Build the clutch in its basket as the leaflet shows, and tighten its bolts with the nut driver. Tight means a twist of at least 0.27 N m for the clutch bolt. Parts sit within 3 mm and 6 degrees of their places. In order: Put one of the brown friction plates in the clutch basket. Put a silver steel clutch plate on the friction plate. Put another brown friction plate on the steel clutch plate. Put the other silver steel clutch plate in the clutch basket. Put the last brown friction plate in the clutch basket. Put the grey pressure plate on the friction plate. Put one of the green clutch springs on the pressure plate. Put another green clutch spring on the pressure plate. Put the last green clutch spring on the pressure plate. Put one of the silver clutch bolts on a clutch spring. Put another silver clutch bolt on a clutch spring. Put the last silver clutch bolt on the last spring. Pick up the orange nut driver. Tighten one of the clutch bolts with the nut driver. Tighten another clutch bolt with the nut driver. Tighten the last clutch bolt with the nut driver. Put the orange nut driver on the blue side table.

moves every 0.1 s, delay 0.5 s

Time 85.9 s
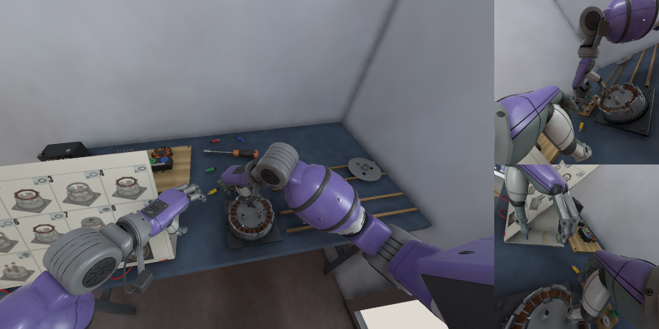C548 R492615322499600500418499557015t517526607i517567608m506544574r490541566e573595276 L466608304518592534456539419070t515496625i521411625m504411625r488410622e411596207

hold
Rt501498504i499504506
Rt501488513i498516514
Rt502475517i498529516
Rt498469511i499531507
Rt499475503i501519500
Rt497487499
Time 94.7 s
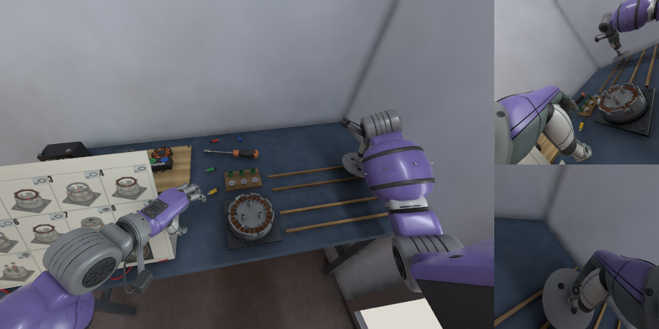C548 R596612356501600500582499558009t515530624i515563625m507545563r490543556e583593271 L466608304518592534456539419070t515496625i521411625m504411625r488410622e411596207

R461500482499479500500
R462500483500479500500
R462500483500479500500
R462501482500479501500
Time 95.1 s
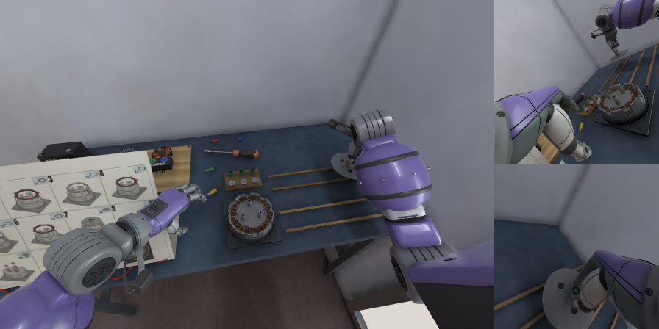C548 R582609349500600501570499571009t515530624i515563625m507545563r490543556e582595267 L466608304518592534456539419070t515496625i521411625m504411625r488410622e411596207

R461501482500479501500
R461501482499479500500
R462500483499480500500e502500495
R462500483500479501500e502500496
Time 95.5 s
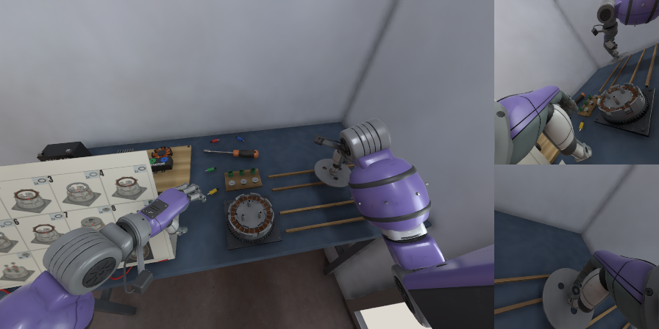C548 R566609342501600501546499589009t515530624i515563625m507545563r490543556e582598260 L466608304518592534456539419070t515496625i521411625m504411625r488410622e411596207

R462500482500479501500e501501497
R462501482500479500500
R462499483500480500500
R462500483500480501500
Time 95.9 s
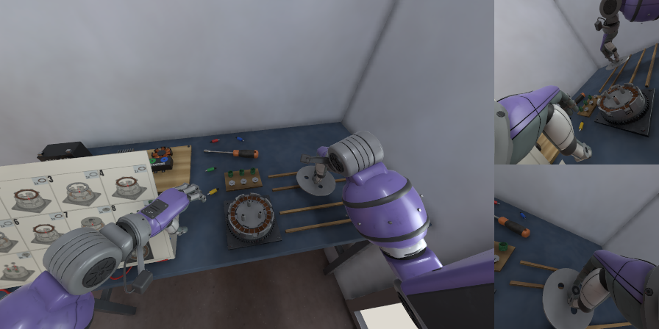C548 R550609335501600500519500598009t515530624i515563625m507545563r490543556e582599257 L466608304518592534456539419070t515496625i521411625m504411625r488410622e411596207

R462500483500479501500
R462500482500479500500
R462500482499479500500
R462500483499479501500
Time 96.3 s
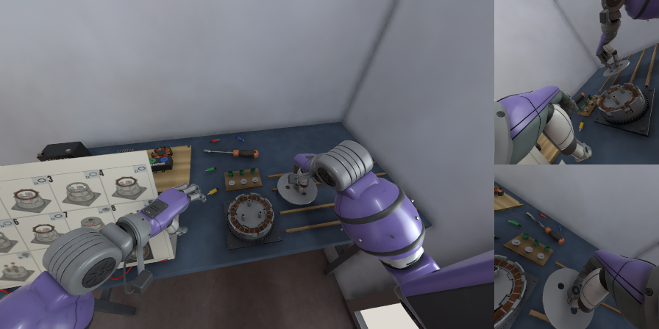C548 R534609327501600501488499599009t515530624i515563625m507545563r490543556e582599256 L466608304518592534456539419070t515496625i521411625m504411625r488410622e411596207

R463500483500480501500
R468500485500483500500
R474500488500486500500
R485500493500492501500
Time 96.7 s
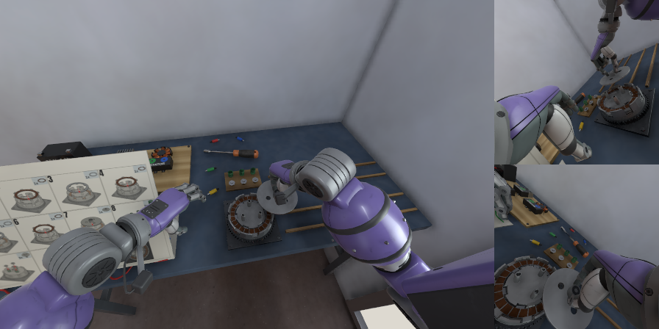C548 R518610320501600501460500592009t515530624i515563625m507545563r490543556e579600259 L466608304518592534456539419070t515496625i521411625m504411625r488410622e411596207

hold
hold
hold
hold
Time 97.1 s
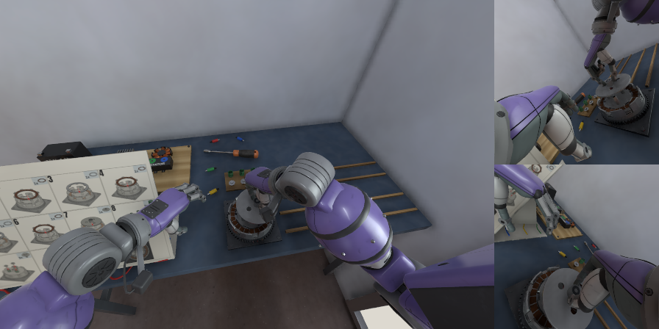C548 R505610314500600501438500579009t515530624i515563625m507545563r490543556e574601262 L466608304518592534456539419070t515496625i521411625m504411625r488410622e411596207

R500504500499499500500
R499509500
R499511500500499500500
R500509500
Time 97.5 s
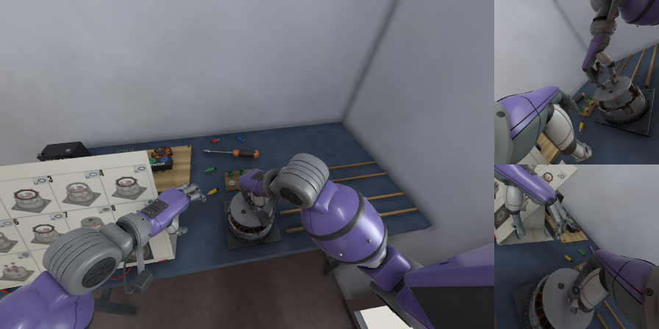C548 R503610313499600501436499577009t515530624i515563625m507545563r490543556e574601262 L466608304518592534456539419070t515496625i521411625m504411625r488410622e411596207

R500506500
hold
hold
hold
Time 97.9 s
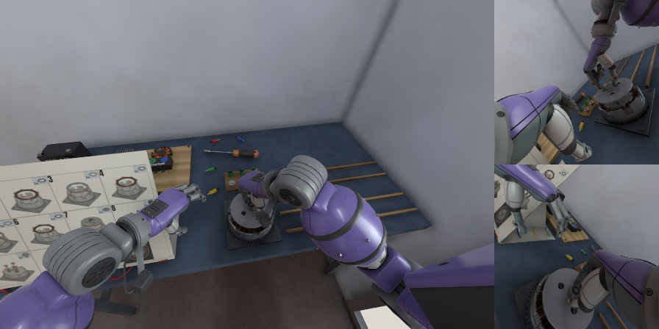C548 R503613313499600500435500576009t515530624i515563625m507545563r490543556e575601261 L466608304518592534456539419070t515496625i521411625m504411625r488410622e411596207

R500502500
R500506500
R500508500
R500508500
R500507500500501500500
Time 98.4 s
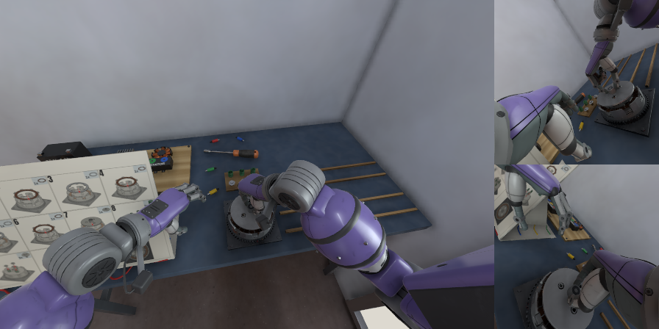C548 R503614313499600500435499576009t515530624i515563625m507545563r490543556e575601260 L466608304518592534456539419070t515496625i521411625m504411625r488410622e411596207

R500507499
hold
R500502500
Rt501516495
